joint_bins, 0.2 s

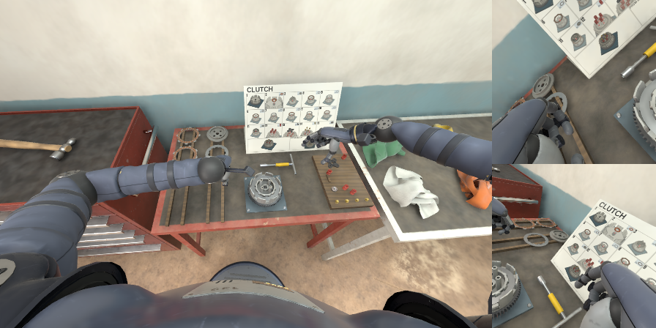R joints 81 58 -102 88 131 -35 -36, 555 -210 968, -14 34 -93, 72 68 14, 54, tips 15 0 124, 15 94 125, 6 44 74, -10 40 66, -21 39 60. L joints 50 39 -80 117 20 -82 80, 473 108 890, -2 0 -100, -100 -3 2, 16, tips 17 -25 107, 18 -68 108, 7 -44 74, -10 -40 66, -21 -39 59. Torso joints 774. Base. Camera 123 5 1475, 58 5 -82, 8 -100 0

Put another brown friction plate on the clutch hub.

127 128 128 128 129 128 127 143 128 128 128 128 128 128 128 128 128 128 128 128 128 128 128 130 153 131 122 140 161 110 42 128 128 128 128 128 128 128 128 128 128 128 128 128 128 128 129 128 128 128
